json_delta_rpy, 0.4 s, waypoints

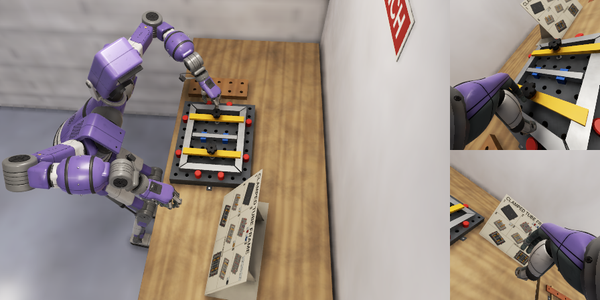R 350 -379 327, 0 0 -100, 100 0 0, 40, tips 15 19 124, 24 75 126, 7 75 126, -10 41 66. L 418 244 119, 0 0 -100, -83 56 0, 32, tips 15 -11 124, 15 -73 125, 7 -43 74, -10 -41 66. Base. Camera 640 -974 1529, -8 56 -82, 99 10 -2

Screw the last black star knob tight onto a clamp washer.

{"right": {"position": {"x": 0.1, "y": -0.2, "z": -0.3}, "thumb": {"thumb_x": -0.1, "thumb_y": 0.1, "thumb_z": 0.0}, "middle": {"middle_x": 0.0, "middle_y": 0.2, "middle_z": 0.0}, "ring": {"ring_x": 0.0, "ring_y": 0.3, "ring_z": -0.2}}, "left": {"position": {"x": 19.4, "y": -24.7, "z": -0.7}, "rotation": {"roll": 0.1, "pitch": 0.0, "yaw": 3.2}, "grip": 0.39, "thumb": {"thumb_x": 0.3, "thumb_y": 0.5, "thumb_z": 0.7}, "index": {"index_x": -1.2, "index_y": -11.7, "index_z": -0.2}, "middle": {"middle_x": 0.0, "middle_y": -0.7, "middle_z": -0.6}, "ring": {"ring_x": -0.1, "ring_y": -0.5, "ring_z": -0.4}}}
